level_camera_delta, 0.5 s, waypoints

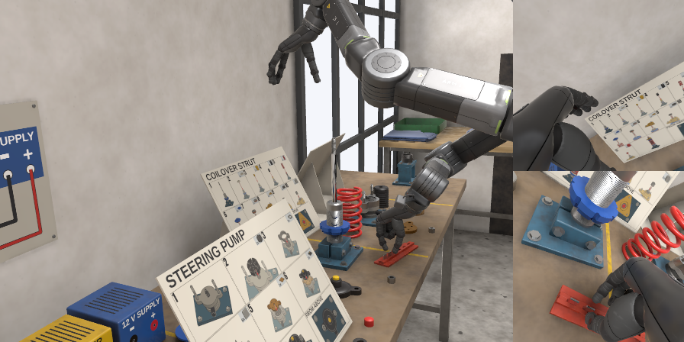R 342 530 1253, 1 100 0, -65 0 76, 6, tips 15 31 124, 16 61 125, 6 44 74, -10 40 66, -21 39 59. L 102 65 1316, 0 100 0, 88 0 -47, 96, tips 15 12 123, 21 -106 124, 4 -106 125, -13 -107 122, -28 -104 102. Base. Camera 567, -1 23 97, 100 5 0

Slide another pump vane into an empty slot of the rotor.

R499509500500500500498t500503500i500498500m500499500r500500500l500499500 L500500500500500500500 B500500500
